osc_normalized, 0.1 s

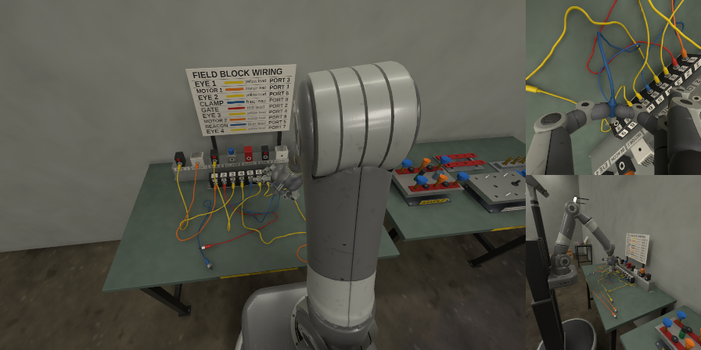R 531 12 157, 28 20 -94, 66 67 34, 6, tips 0 -17 156, 30 103 174, 0 12 159, -30 97 176. Base. Head -8 47. Camera 18 146 815, 68 -9 -73, -14 -99 0

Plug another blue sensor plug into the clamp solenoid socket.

[0.100, 0.123, 0.011, 0.026, -0.029, 0.133, 1.00, 0.000, 0.000, 0.000, 0.000, 0.000, 0.000, 0.000, 0.000, 0.000, 0.000, 0.000, 0.000, 0.000, 0.000, 0.000, 0.000, 0.000]
